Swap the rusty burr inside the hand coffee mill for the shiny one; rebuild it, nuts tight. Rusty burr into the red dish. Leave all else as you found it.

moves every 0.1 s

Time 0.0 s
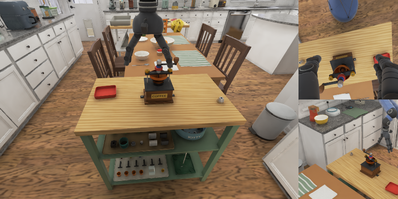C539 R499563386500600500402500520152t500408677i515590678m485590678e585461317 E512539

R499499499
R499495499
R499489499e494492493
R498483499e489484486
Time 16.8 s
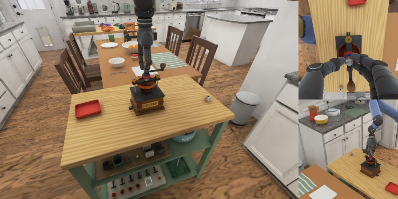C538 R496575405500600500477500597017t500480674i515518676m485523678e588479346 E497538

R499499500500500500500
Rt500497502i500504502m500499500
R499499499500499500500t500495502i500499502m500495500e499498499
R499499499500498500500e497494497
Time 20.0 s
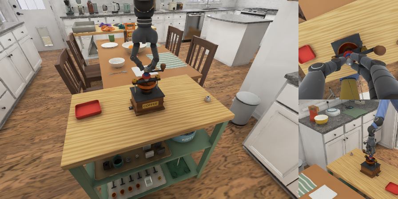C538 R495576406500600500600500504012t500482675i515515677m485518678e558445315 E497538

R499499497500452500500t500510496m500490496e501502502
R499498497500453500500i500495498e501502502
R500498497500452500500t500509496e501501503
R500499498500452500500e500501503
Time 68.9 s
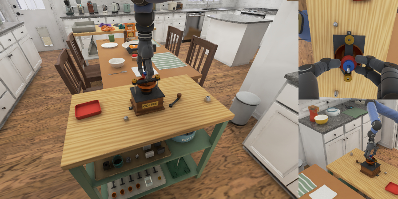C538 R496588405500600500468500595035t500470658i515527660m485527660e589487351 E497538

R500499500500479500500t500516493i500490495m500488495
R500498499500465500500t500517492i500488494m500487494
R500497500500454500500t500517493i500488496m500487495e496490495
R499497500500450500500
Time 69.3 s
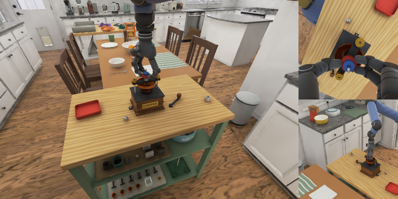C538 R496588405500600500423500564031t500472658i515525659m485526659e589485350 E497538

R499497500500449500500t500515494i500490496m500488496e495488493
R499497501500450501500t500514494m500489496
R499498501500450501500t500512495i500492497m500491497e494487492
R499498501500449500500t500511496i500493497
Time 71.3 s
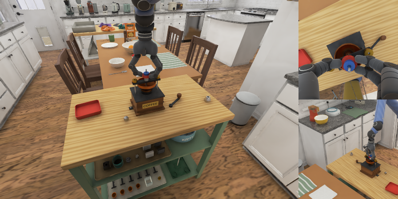C538 R495588406500600500599500488031t500473658i515526660m485527660e566454327 E497538

R500498499500447500500e479489487
R500497499500450500500
R500497499500452500500e486494493
R500498499500453500500e495499499
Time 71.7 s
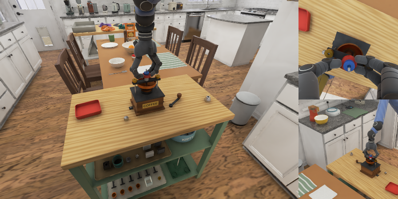C538 R496588405500600500575500567031t500472659i515526659m485526660e559449322 E497538

R500498499500458500500e499501502
R500498500500476500500
hold
Rt500508497i500493497m500493497
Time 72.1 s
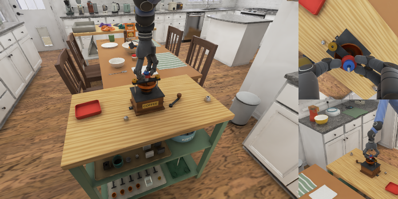C538 R496588405500600500551500586031t500472659i515525659m485526660e559449321 E497538

hold
Rt500505498i500496498m500495498
R499498500500502500500t500502500i500499500m500499500e505505506
R499498500500504500500t500499500i500501500m500501500e509507509
R499498499500505500500t500498500i500503500m500502500e510508509
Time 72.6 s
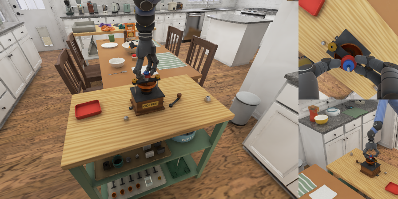C538 R496588406500600499554501584034t500469659i515526660m485527660e561450323 E497538

R499499499501507499500t500497500i500504500m500504500e510509511
R499499499501511499500t500496500i500506500m500506500e514513514
R499499499500519500500t500496499i500505500e521518520
R499499499500534500500t500498499e523521522
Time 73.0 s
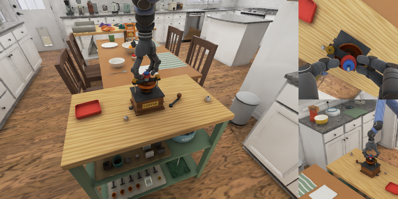C538 R496588406500600500572500570044t500465659i515532660m485533660e568455327 E497538

R499499500500546500500
R498499499500551499500
R498499499500552499500
R498499499500552499500
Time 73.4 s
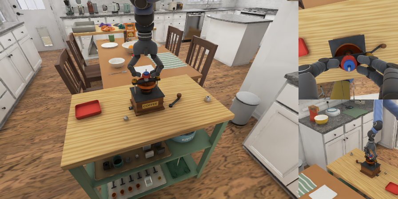C538 R495588406500600500600500501045t500465658i515533660m485533660e575462334 E497538

R500499500500552500500e511517514
R500499500500552500500
R499498499500552499500
R499499499500552499500
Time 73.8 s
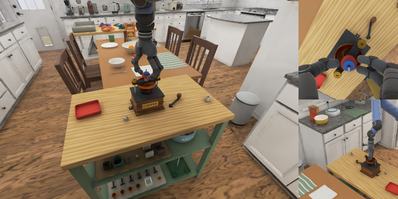C538 R496587406500600500572500430045t500465658i515533660m485533660e580469340 E497538

R499499499500552499500e508517512
R500500499500551499500
R499499499500550499500
R499499499501549500500e507515510
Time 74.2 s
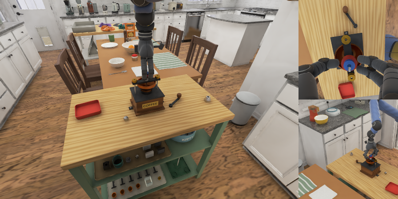C538 R496587406500600500504500400045t500465658i515533660m485533660e584476344 E497538

R499499499501549500500
R500499498500549499500
R500499498500550499500e504515509
R499499498500550500500
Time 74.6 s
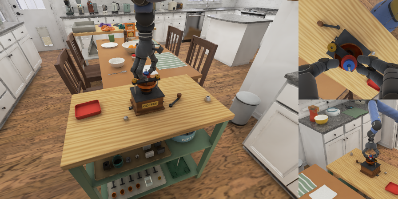C538 R496587406500600500436500423045t500465658i515533660m485533660e587482348 E497538

R499498498500549500500e504513508
R499499499500549500500
R499499499500549499500
R499499498500548499500e502513507
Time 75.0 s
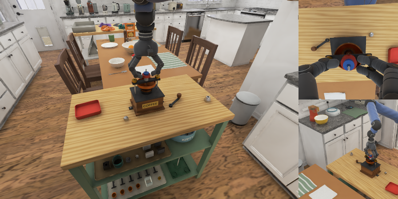C538 R496587406500600500401500486045t500465658i515533660m485533660e589487351 E497538

R499499498500545500500
R499498498500543500500e499498499
R499499498500544499500e497494498
R498498498500542499500
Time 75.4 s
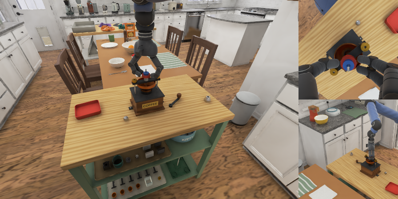C538 R496587405500600500413500550045t500465658i515533660m485533660e589487351 E497538

R499499499500527500500
hold
hold
hold
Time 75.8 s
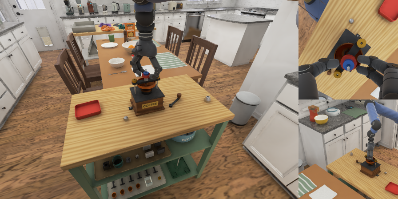C538 R496588405500600500422500563045t500465658i515533660m485533660e590489352 E497538

R498499498t500502500i500497500m500496500e497495497
R499499499500497500500t500510500i500489500m500489500e496491495
R499498499501495500500i500490500e496490495
R499499499501494500500t500501500i500495500m500495500
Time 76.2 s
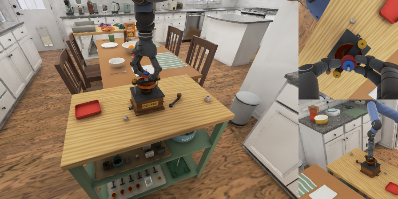C538 R496587405500600500419500559033t500470659i515526661m485526661e589486350 E497538

R499499499500490500500t500502498m500498498
R499499500500484500500t500509495i500493496m500492495
R500499499500471500500t500516493i500488494m500487494
R500498499500458500500t500517492i500487494m500487494
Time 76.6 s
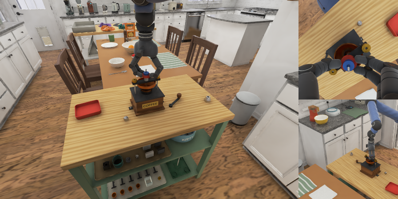C538 R496588405500600500404500529031t500472658i515525659m485525659e589484349 E497538

R499498500500452500500t500517492i500485494m500485494
R499498500500450500500e493489494
R499498500500450500500
R499498500500450500500e493487492
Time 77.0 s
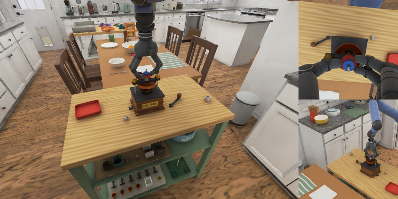C538 R496588406500600500410500457030t500472658i515525660m485525659e586479346 E497538

R499498500500451500500
R499498500500451500500
R499498500500450500500e491487492
R499498500500450501500
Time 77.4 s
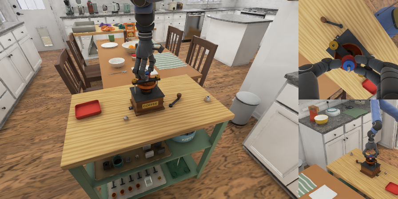C538 R496588406500600500463500407030t500472658i515525660m485525660e583473342 E497538

R499498500500450500500e489486491
R499498500500449500500
R498498500500448500500e487486490
R499498500500448500500
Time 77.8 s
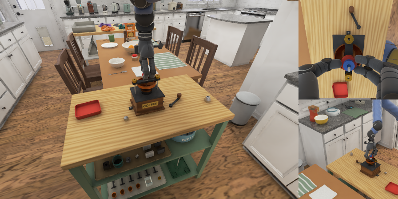C538 R496588406500600500537500407030t500472657i515525660m485525660e578466338 E497538

R499498500500448500500e486486489
R499498500500448501500
R498498499500448501500e485486489
R499498499500448500500
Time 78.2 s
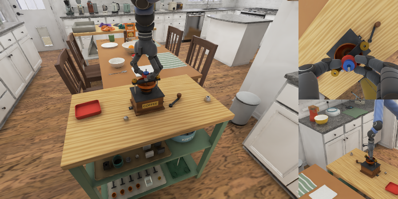C538 R495588406500600500592500460030t500472657i515525660m485525660e573460332 E497538

R499498499500448500500
R499498499500448500500
R499498499500448500500e481488488
R499498500500448500500
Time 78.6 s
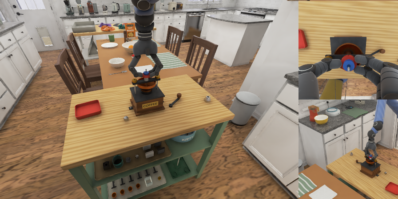C538 R495587406500600500593500536030t500472658i515525660m485525660e565454326 E497538

R499498499500449501500
R499498499500451501500
R499498500500460500500e488496495
R499497500500478500500e497501501
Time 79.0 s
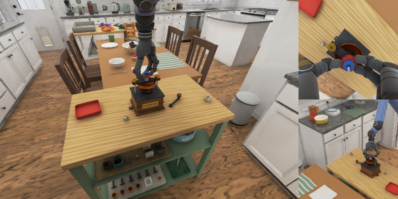C538 R496587406500600500553500585030t500472658i515525660m485525660e559449322 E497538

R499496500e505505506
R499495500e508506507
R499495499e506505506
Re502504505
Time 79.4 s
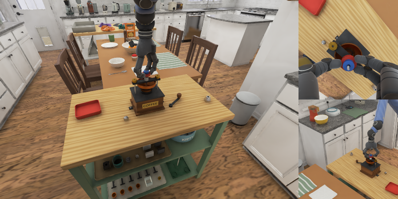C538 R496586406500600500551500586030t500472658i515525660m485525660e562450322 E497538

hold
hold
R499494499e502503504
R499488499e506503503
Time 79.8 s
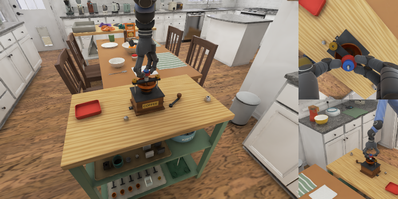C538 R496585406500600500552500586030t500472658i515525660m485525660e563450323 E497538

R499479499e509502502
R499474498e510502501
R499476498e509502502
R499483497500501499500e507503503
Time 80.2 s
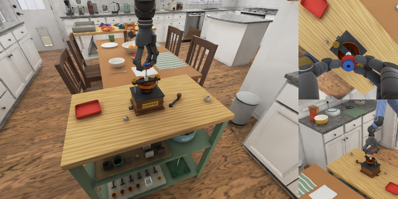C538 R496575405500600500552500586030t500472658i515525660m485525660e567450322 E497538

R501488494500505499500e511506506
R503494490500510500500t500516493i500485493e519509508
R507500482500518500500e528512510
R511507474499525500500e537518514
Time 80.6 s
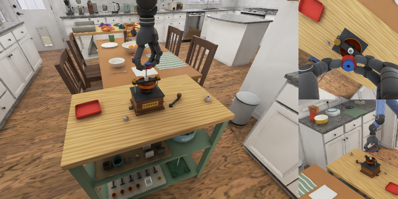C538 R498574400500600500568500573030t500472658i515525660m485525660e576453324 E497538

R514516467499531500500e541521514
R515524464500534499500e538521512
R514531465500534499500e533521512
R513536467500532499500e528523513
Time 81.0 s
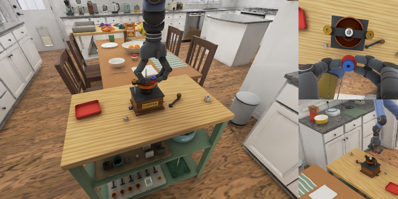C538 R505586386500600501595500532030t500472658i515525660m485525660e593461329 E497538

R512540471499528500500e524525515
R510543474499525500500e520526516
R509545479500521500500e514526518
R507546482500517500500e510527520
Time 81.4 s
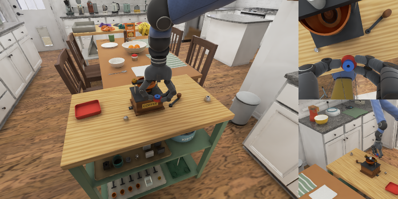C538 R509605376500600500600500498030t500472658i515525660m485525660e601471335 E497538

R505548485500513500500e506529522
R504548488500510500500e502530522
R503545492500507500500e500528521
R501539495500504500500e498525519
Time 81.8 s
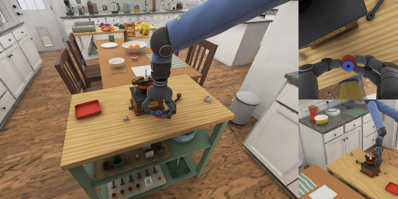C538 R511626372500600500599500484030t500472658i515525660m485525660e602483344 E497538

R500530497
R500521498
R499511499
R499505499
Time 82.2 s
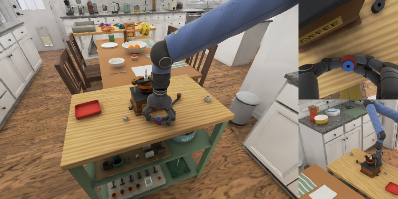C538 R511635371500600500599500483030t500472658i515525660m485525660e600489349 E497538

R499501499
hold
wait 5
R500498500t500508497i500492496m500493497
Rt500499500i500499500m500499500
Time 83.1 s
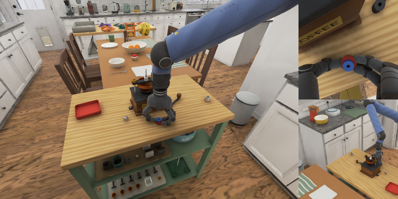C538 R512635371500600500599500483031t500471658i515525660m485525660e601490349 E497538

R499497499t500499500i500501500m500501500
R499496499t500498500i500503500m500503500
R499492499t500497500i500504500m500504500
R499486499t500493501i500508500m500508500
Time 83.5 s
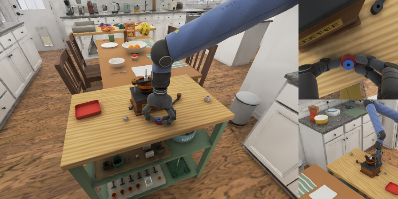C538 R512633371500600500599500483038t500468658i515528660m485528660e601489348 E497538

R499474500500501500500t500495500e504486489
R498462502e505479484
R496453504500502500500e504477482
R495450508500504500500e502477481
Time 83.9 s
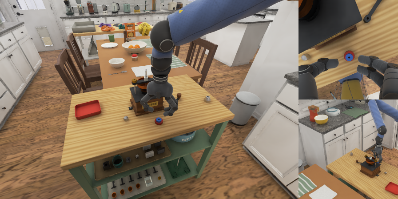C538 R511619372500600500598500482048t500464658i515534660m485534660e603481342 E497538

R493450513500505500500
R491451517500506499500
R489453521500508499500
R487454523500509500500e486484492
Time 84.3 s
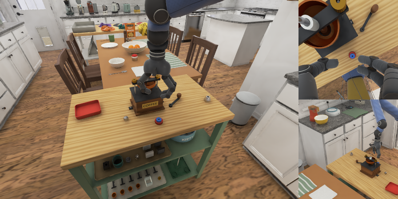C538 R507596381500600500596500471049t500463658i515534660m485534660e601471335 E497538

R487457526500510500500e483485494
R485460529500511500500e478488498
R483466533500513499500
R482473535500513499500
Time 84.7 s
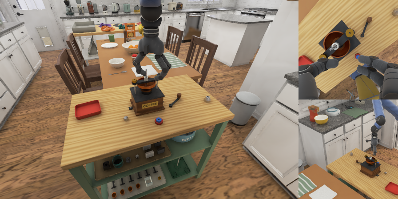C538 R501580395500600499589500455049t500463658i515534660m485534660e591466334 E497538

R484487532501512500500
R487501526501510500500
R492517519501507500500
R493529512501505500500
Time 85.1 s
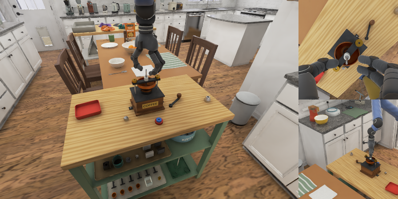C538 R496583405500600499582500443049t500463658i515534660m485534660e583469339 E497538

R496530505
R498523501e499512510
R499514498
R499506498
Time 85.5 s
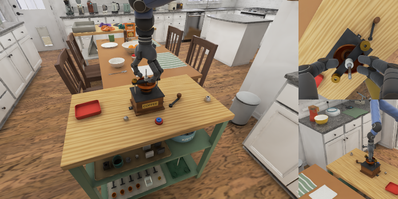C538 R496592406500600500581500442049t500463658i515534660m485534660e582474343 E497538

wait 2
R499499499
hold
Rt500504501i500496500m500496500
Rt500505501i500495500m500495500
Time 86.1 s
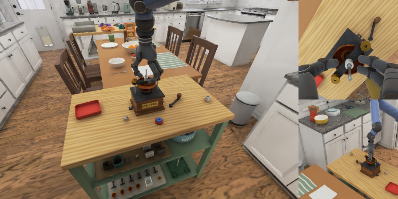C538 R496593406500600500581500442047t500464659i515534660m485534660e583475344 E497538

Rt500504500i500495500m500495500
Rt500505500i500495500m500495500
Rt500505500i500495500m500495500
Rt500505500i500495500m500495500
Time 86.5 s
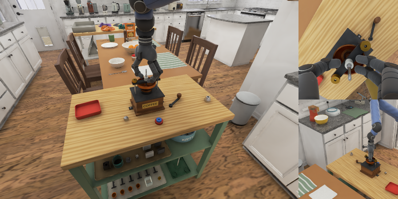C538 R496593406500600500581500442034t500471659i515527660m485527660e583475344 E497538

Ri500495500m500495500
Rt500503500i500495500m500495500
Rt500503500i500495500m500495500
Rt500503500i500495500m500495500
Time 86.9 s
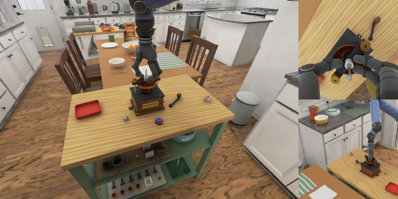C538 R496593406500600500581500442024t500475659i515521660m485521660e583475344 E497538

Rt500504500i500495500m500495500
Rt500504500i500495500m500495500
Rt500504500i500495500m500495500
Rt500504500i500495500m500500499
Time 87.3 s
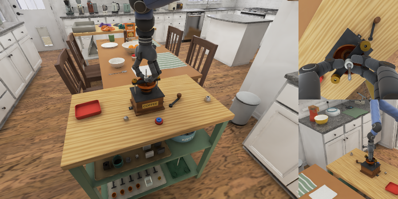C538 R496593406500600500581500442015t500479659i515516660m485517661e583474344 E497538

Rt500505499i500495500m500501499
Rt500500499i500499500m500499499
Rt500502498i500498499m500495499
Rt500504497i500497497m500493498
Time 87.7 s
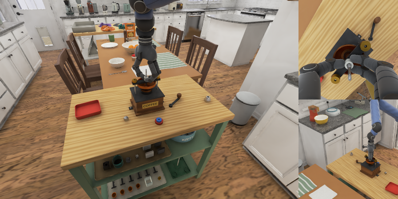C538 R496593406500600500581500442012t500480659i515513661m485517660e583475344 E497538

R499498499
R499492499i500497498
R499484500t500505498i500496498m500494497
R499475500
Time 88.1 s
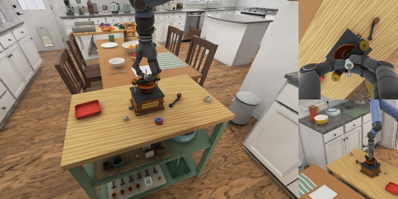C538 R496591406500600500581500442010t500481658i515513659m485516660e583473342 E497538

R499469500t500505497m500493497
R499467499t500506498i500495498m500492497
R499469498500501499500
R498476497500503499500t500506498
